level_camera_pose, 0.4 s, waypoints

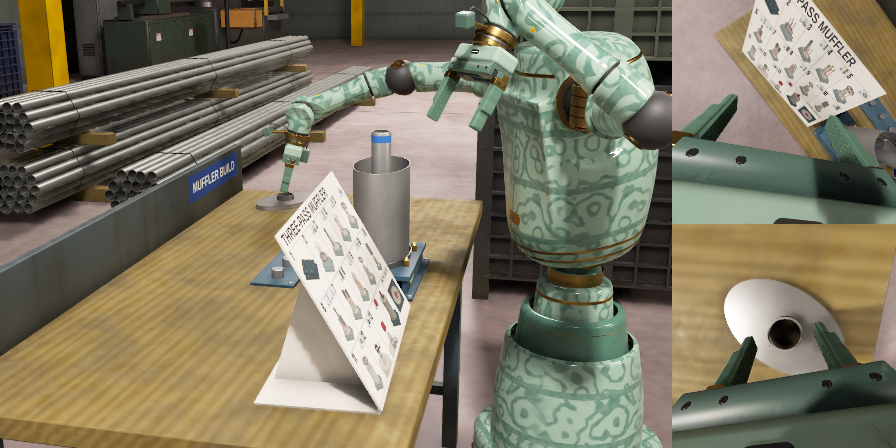R -149 547 2318, -26 97 1, 0 -1 100, 72. L 191 214 1367, -47 85 -24, -45 0 89, 110. Base. Camera 602, 0 28 96, 100 1 0
R463637829474597501500499600072 L548554592453585476455500589110 B500500500

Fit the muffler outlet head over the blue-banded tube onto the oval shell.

R463643829474597501500499600072
